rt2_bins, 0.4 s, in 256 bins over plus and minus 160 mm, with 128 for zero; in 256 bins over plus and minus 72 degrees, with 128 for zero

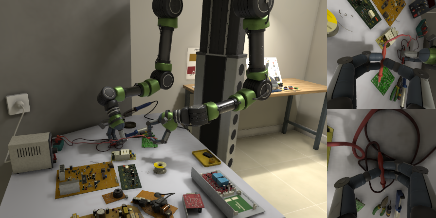R 452 -206 2, 0 0 -100, -9 -100 0, 3, tips 0 -9 127, 12 10 130, -12 11 130. L 424 -22 77, 53 -45 -72, 3 -84 54, 1, tips 0 11 129, 12 -6 129, -12 -8 129. Base. Camera 1146 644 543, -73 -60 -31, -64 77 2

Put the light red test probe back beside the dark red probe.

0 128 128 128 128 128 128 243 128 114 137 128 141 135 128 140 135 128 128 128 128 128 128 255 128 128 128 128 128 128 128 128 128 128 128 128
